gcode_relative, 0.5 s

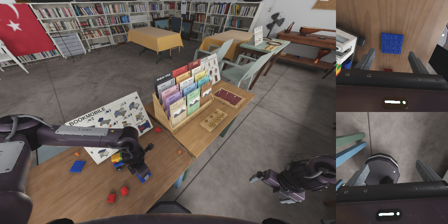R 236 -451 104, -1 0 -100, -63 -77 0, 110. L 324 138 76, 0 0 -100, -72 -70 0, 78. Base. Head 0 46. Camera 135 -2 718, 70 0 -72, 0 -100 0

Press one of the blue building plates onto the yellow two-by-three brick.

T1 G91 G1 X0.3 Y0.0 Z-0.1
T2 G91 G1 X0.6 Y0.0 Z-59.3
